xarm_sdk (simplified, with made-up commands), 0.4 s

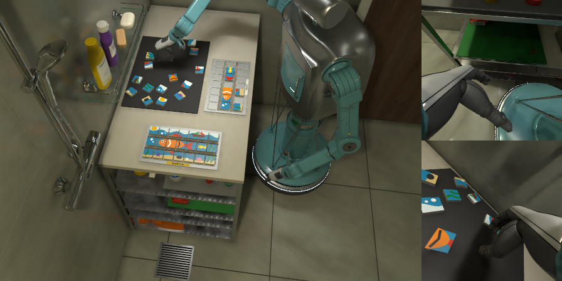R 626 -362 865, -1 0 -100, 92 -39 -1, 44, tips 15 17 125, 21 77 126, 4 77 126. L 213 189 472, -42 -52 -75, -87 -3 50, 96, tips 15 12 123, 21 -106 124, 4 -106 125. Base. Camera 816 984 2219, -16 -52 -84, -95 30 0
right.set_servo_cartesian([625.8, -362.3, 865.2, -179.6, 0.2, 66.7])
right.set_gripper_position(393)
right.move_thumb(14.9, 17.1, 124.7)
right.move_index(21.2, 76.5, 125.7)
right.move_middle(4.0, 76.5, 125.6)
left.set_servo_cartesian([213.0, 189.5, 472.0, 146.3, -25.7, -71.9])
left.set_gripper_position(850)
left.move_thumb(15.2, 12.0, 123.1)
left.move_index(21.2, -105.6, 124.2)
left.move_middle(4.1, -106.2, 125.3)
base.move(0.0, 0.0, 0.0)

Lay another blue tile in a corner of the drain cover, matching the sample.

right.set_servo_cartesian([675.1, -444.2, 854.0, -180.0, 0.2, 66.7])
right.set_gripper_position(395)
right.move_thumb(14.9, 16.2, 124.7)
right.move_index(21.1, 76.0, 125.7)
right.move_middle(4.0, 76.0, 125.6)
left.set_servo_cartesian([212.8, 189.8, 472.1, 146.3, -25.6, -71.8])
base.move(-0.1, -0.1, 0.0)
